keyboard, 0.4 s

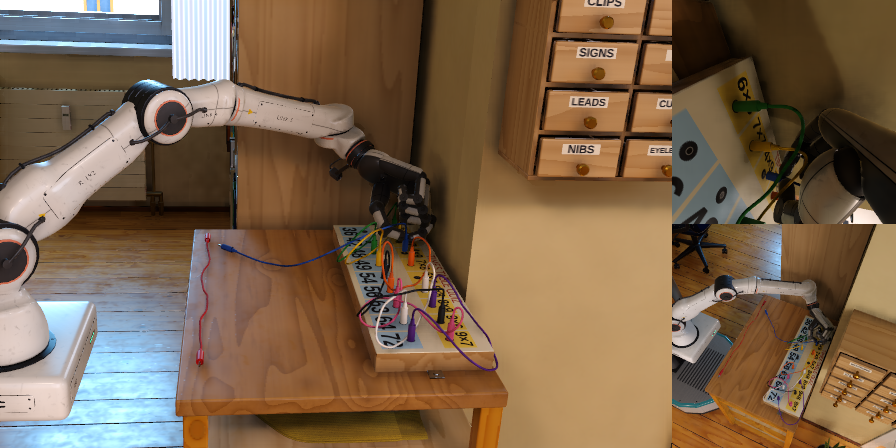R 171 595 1506, 10 70 -70, 99 -1 14, 0, tips 19 54 154, 27 79 157, 9 63 94, -14 59 84, -31 57 76. Base. Camera 1438, 2 35 94, 100 -5 0

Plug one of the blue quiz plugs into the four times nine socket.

> d4 r7 w2 thumb 0 3 -2 index 0 -3 -2 middle 0 1 -2 ring 0 0 -2 little 0 1 -1
